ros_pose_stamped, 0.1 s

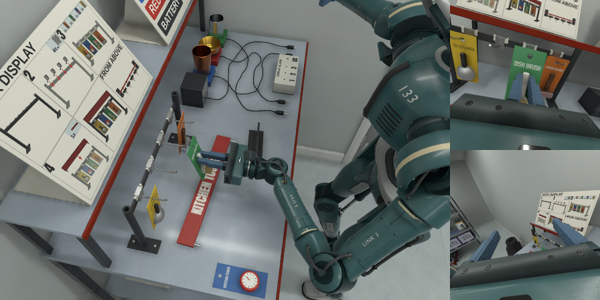R 368 -78 570, 64 76 -7, 76 -64 0, 110. L 565 88 141, 100 -5 2, -5 -100 1, 13. Base. Camera 419 626 954, 9 -57 -81, -99 -16 0
right_pose: {position: {x: 0.3679, y: -0.0781, z: 0.5697}, orientation: {x: -0.664, y: -0.307, z: -0.618, w: 0.289}}
right_gripper: {position: 0.1100}
left_pose: {position: {x: 0.5651, y: 0.0884, z: 0.1411}, orientation: {x: 0.701, y: -0.015, z: 0.713, w: 0.021}}
left_gripper: {position: 0.0132}
base: {forward: 0.0000, left: 0.0000, turn_left: 0.000}

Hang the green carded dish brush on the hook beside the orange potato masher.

left_pose: {position: {x: 0.5701, y: 0.0875, z: 0.1418}, orientation: {x: 0.701, y: -0.015, z: 0.713, w: 0.021}}
left_gripper: {position: 0.0089}
